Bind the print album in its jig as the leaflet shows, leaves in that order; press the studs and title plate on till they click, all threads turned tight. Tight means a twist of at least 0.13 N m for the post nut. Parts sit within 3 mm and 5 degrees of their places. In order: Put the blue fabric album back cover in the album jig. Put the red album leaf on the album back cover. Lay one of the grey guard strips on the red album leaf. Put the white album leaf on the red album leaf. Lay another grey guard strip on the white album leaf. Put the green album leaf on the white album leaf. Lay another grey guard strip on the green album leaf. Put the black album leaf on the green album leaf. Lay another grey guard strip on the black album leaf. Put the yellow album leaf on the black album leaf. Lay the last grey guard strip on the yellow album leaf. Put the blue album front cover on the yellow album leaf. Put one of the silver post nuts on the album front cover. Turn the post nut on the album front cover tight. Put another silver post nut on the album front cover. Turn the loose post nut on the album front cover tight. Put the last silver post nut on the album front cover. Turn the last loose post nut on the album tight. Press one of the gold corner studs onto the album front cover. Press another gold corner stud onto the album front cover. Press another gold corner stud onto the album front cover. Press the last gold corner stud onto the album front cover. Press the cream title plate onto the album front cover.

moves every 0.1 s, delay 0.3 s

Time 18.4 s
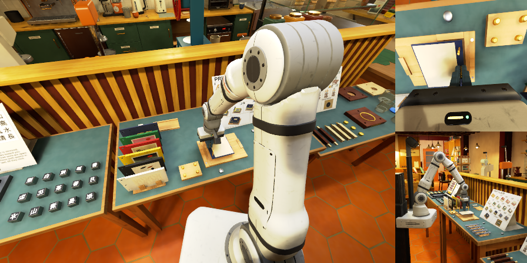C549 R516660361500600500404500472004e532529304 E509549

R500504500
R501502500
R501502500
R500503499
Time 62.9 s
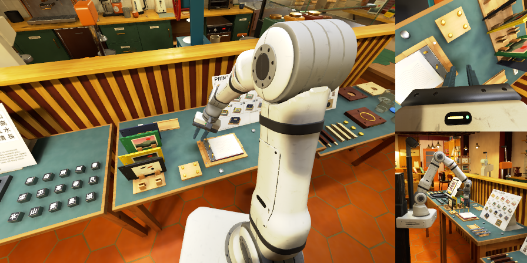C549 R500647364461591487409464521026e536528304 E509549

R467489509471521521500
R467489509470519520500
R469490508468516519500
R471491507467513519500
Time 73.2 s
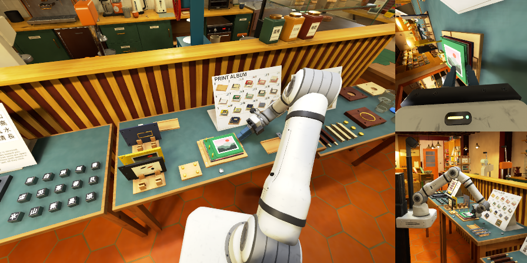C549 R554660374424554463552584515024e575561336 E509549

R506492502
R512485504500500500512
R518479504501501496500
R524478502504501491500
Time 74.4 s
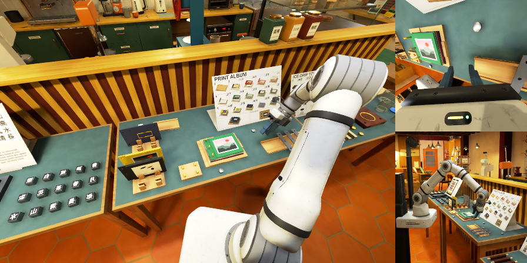C549 R589653376458588479584547526036e578547321 E509549

R532513501507501485500
R515518500
R505514500
hold
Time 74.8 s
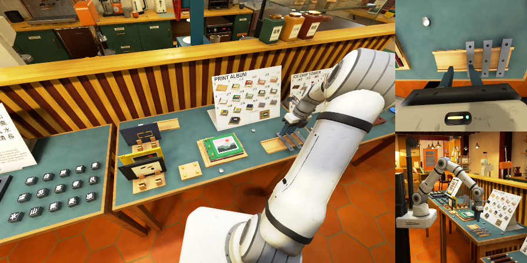C549 R615655376495600497596506529036e579541314 E509549

hold
hold
R500511500
R500521500
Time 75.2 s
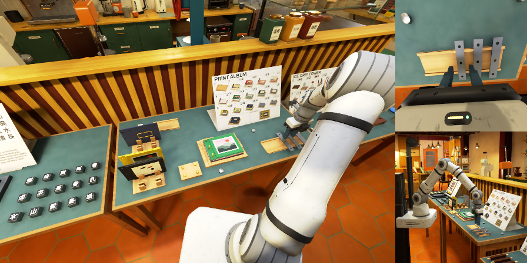C549 R619660376499600499596501528036e580543315 E509549

R500523500
R500519500
R500511500
hold
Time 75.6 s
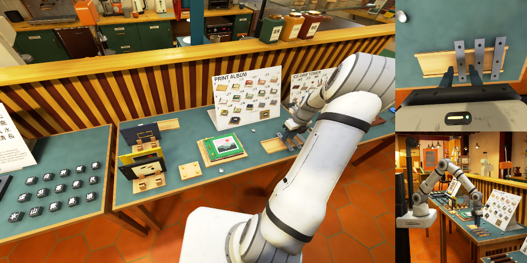C549 R619664376499600499596501528036e582545317 E509549

hold
R500499500500500500464
R500500500
hold
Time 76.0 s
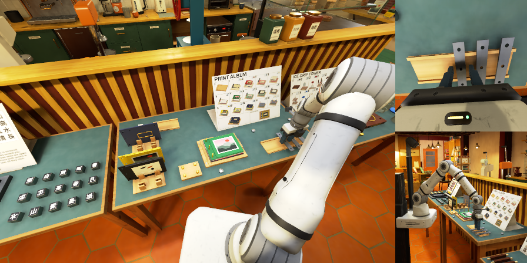C549 R619670376499600499596501528036e583548319 E509549

hold
hold
hold
hold
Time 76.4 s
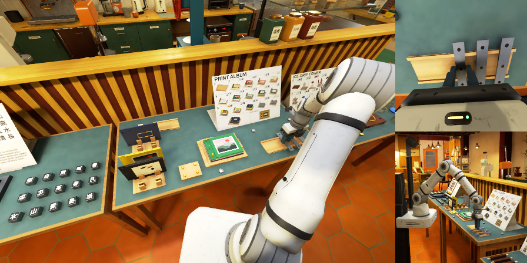C549 R619670376499600499596501528024e583548319 E509549

hold
R500490500
R499480499500499500500
R492474498500494500500
R482473497500486500500
R471479496500475500500
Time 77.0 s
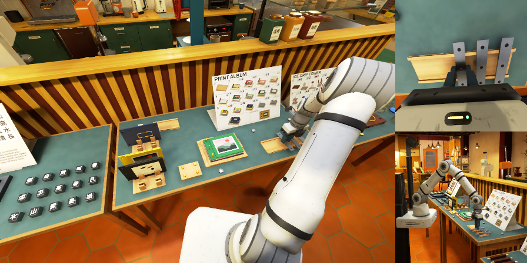C549 R619668376499600499596501528023e582547319 E509549

R462488493500466500500
R457493493500462500500
R455493493500461500500
R455493493500461500500
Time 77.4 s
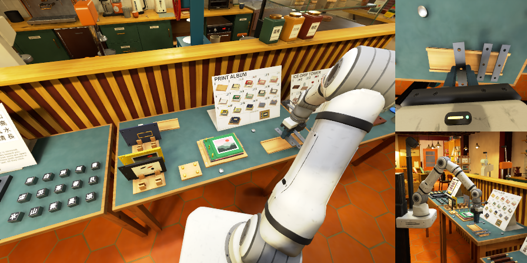C549 R612658375500600499587501548023e576540314 E509549

R455493493499461501500
R455494493499461501500
R455494493500461501500
R455493493500461500500
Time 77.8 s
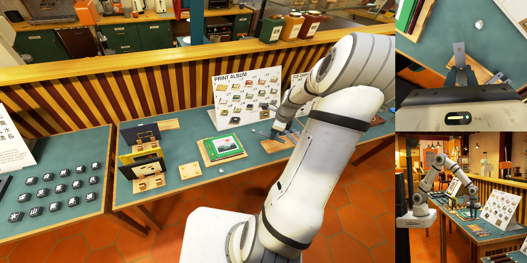C549 R593655372501600500546500589023e565533309 E509549

R456493492500461500500
R456494493500461501500
R456493493500461501500
R455493493499461500500
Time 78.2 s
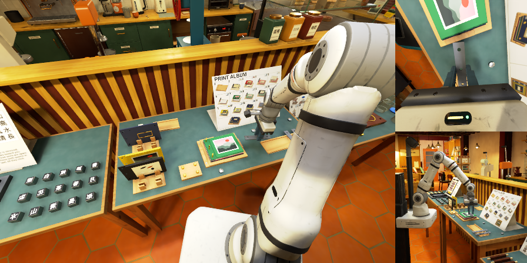C549 R573652369500600500488501599023e556529304 E509549

R455493493499461500500
R455494493500461500500
R456494493500461501500
R457494493499461501500
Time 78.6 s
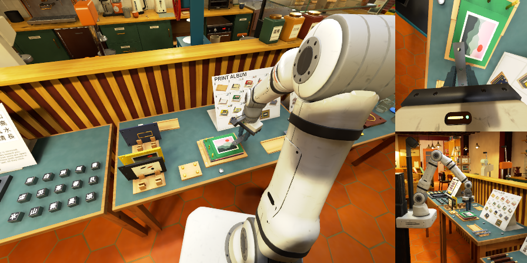C549 R554649366501600499434501575023e548526299 E509549

R460495494499462500500
R465497495500462500500
R469499495500463501500
R472507495500475501500
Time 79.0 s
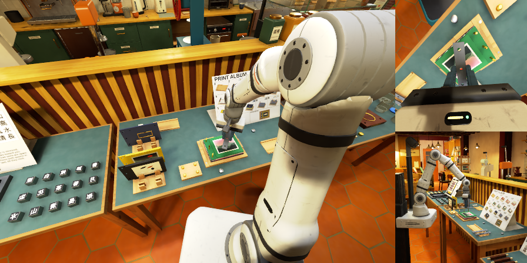C549 R534646363501600499403501524023e541524295 E509549

R476516496500489500500
R486520498
R496519500
R500511500500500501500
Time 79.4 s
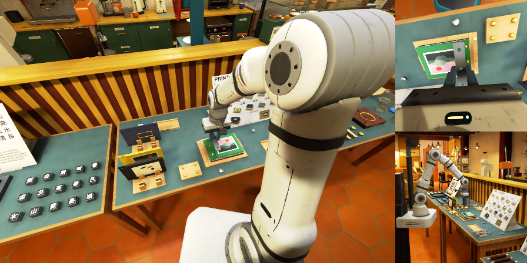C549 R520647361501600500403501475023e536525295 E509549

R500504500
hold
hold
R500501500
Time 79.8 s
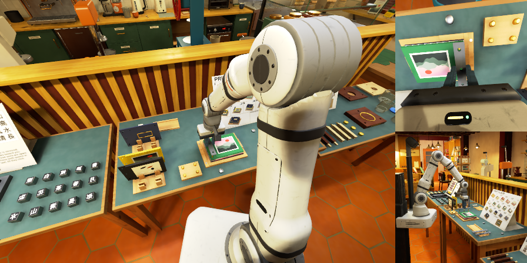C549 R517654360501600499404500472023e533527300 E509549

R500503500
R500505500
R500505500
R500505500
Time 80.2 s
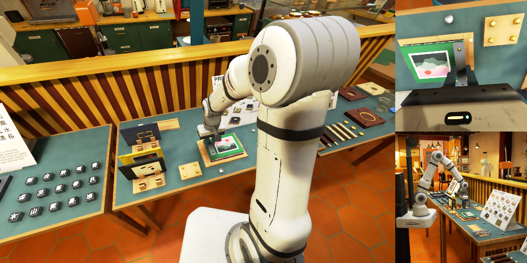C549 R517655360500600499404500472023e533527300 E509549

R500505500
hold
hold
hold
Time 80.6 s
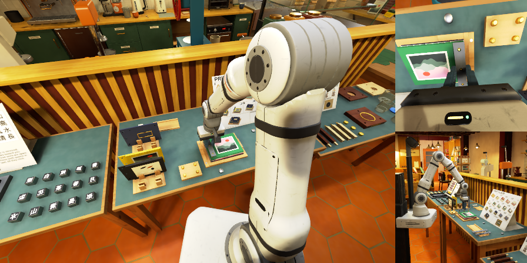C549 R517657360500600499404500472023e533528302 E509549

R500505500
R500510500
R500512500
R500511499
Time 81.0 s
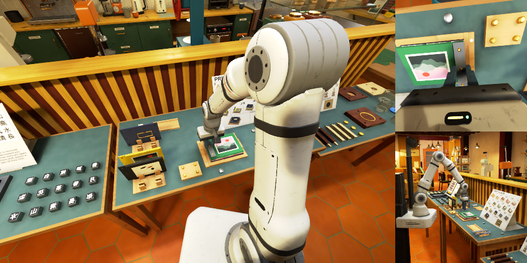C549 R517658360500600499404500472023e532528302 E509549

R500507499
hold
hold
R500499500500500500511
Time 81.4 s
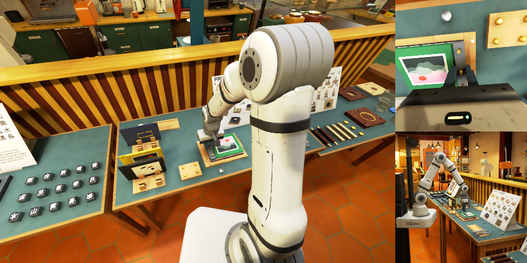C549 R517663360500600499404500472023e531530306 E509549

hold
hold
hold
R500498500
R501488500
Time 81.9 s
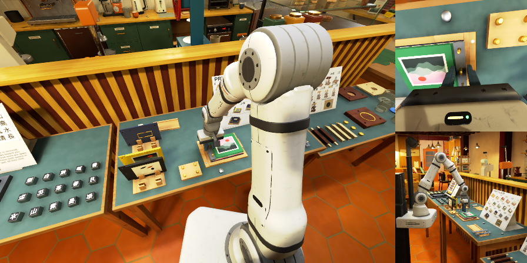C549 R517663360500600499404500472033e531530306 E509549

R501477500
R500468500
R498465499500501501492
R491472495498507506500
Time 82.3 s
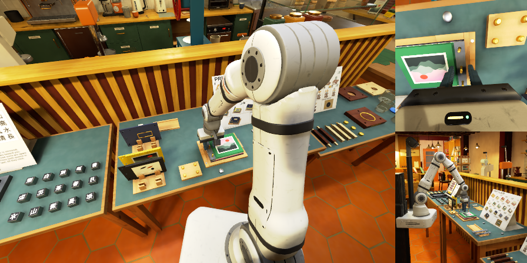C549 R517659360500600499404500472034e532529304 E509549

R484482491495513512500
R480493489492520517500
R478500487488526521500
R476504486484527523500
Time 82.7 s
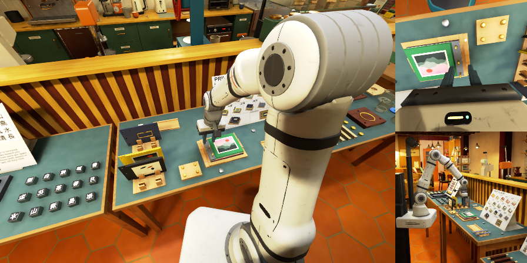C549 R514646359494600498402494479028e535525295 E509549

R475505486482527523500
R474506485480526522500
R474505485478524521500
R475505485475522520500
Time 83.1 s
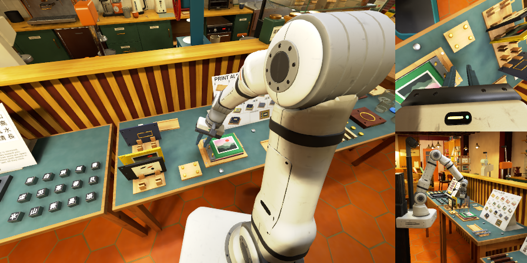C549 R504646353461591487409464520026e537525296 E509549

R475504485473520520500
R475504485471518519500
R476503485469516519500
R477503486468514518500
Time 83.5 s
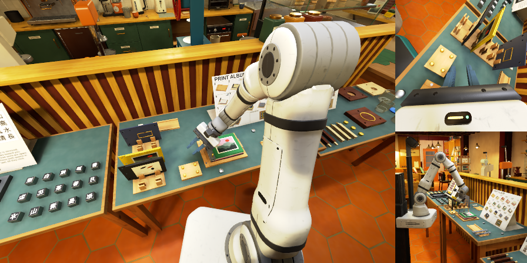C549 R493648346430569479437455563026e539529306 E509549

R478502487468511517500
R479501488472508515500
R481502490478505512500
R481503491487502507500
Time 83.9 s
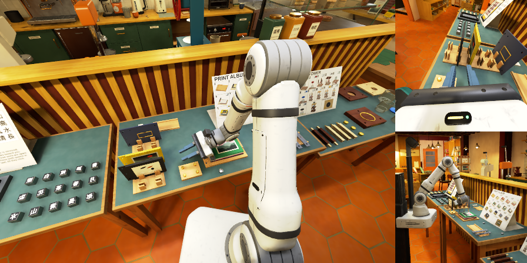C549 R482649340410535473464479591026e538540322 E509549

R480503492
R487502494
hold
hold
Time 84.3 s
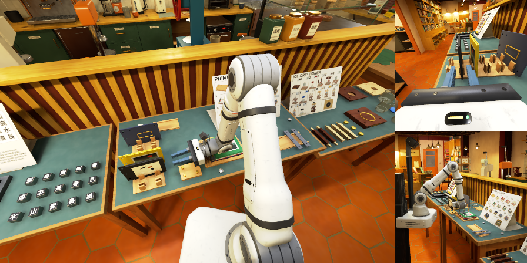C549 R473650336405514472472500596026e533551333 E509549

hold
R492501497
R484502495
R481503494
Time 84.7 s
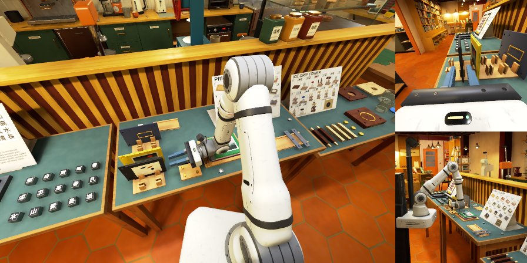C549 R471651335405514472472500596026e531551333 E509549

R482502495
R483502495
R484502495
R491502497
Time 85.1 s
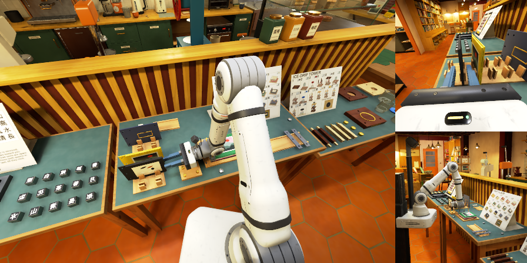C549 R465652333405514472472500596026e526552332 E509549

hold
R500500500
R500500500500500501474
hold
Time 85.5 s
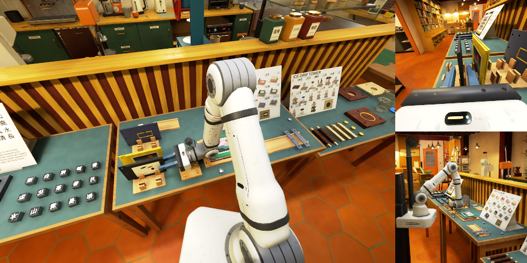C549 R460652332405514472472500596026e521553332 E509549

R500500500500500500500
hold
hold
hold
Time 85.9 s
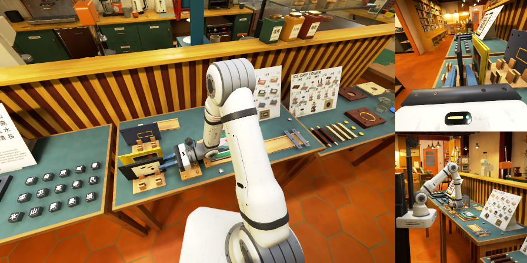C549 R460652332405513472472500596016e521553332 E509549

hold
hold
R500490500
R500479500
R500472499
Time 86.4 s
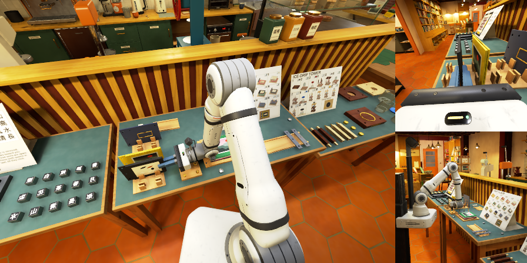C549 R459652332405514472472500596006e521553332 E509549

R502469500
R508462502
R517455505
R534461510
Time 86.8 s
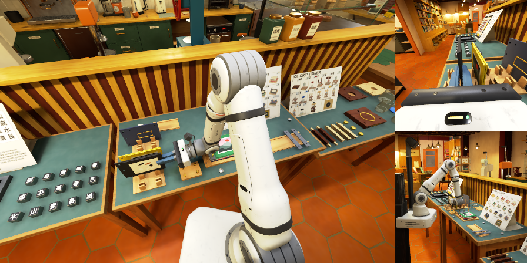C549 R460643332405514472472500596006e522547326 E509549

R550474515
R560487519
R563495519
R564495519
